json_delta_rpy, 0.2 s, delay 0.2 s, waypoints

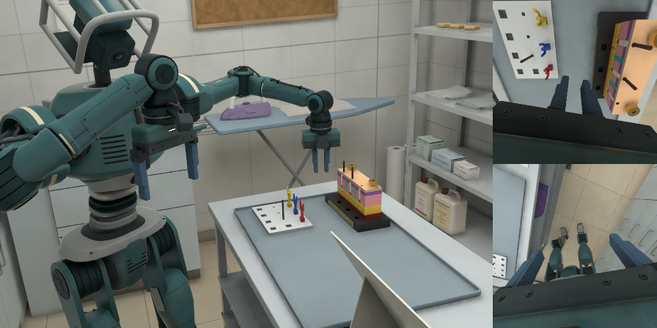R 396 -128 1229, 0 0 -100, 0 -100 0, 110. L 289 550 1024, 0 1 -100, 74 67 0, 21. Base. Camera 1110 -698 1573, -63 70 -33, 75 65 -6

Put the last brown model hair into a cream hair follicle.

{"right": {"position": {"x": 0.0, "y": -0.1, "z": 0.9}}, "left": {"position": {"x": -69.1, "y": -73.0, "z": -50.0}, "rotation": {"roll": 0.0, "pitch": -0.2, "yaw": -13.1}}, "base": {"forward": 0.2, "left": 0.1, "turn_left": 0.0}}
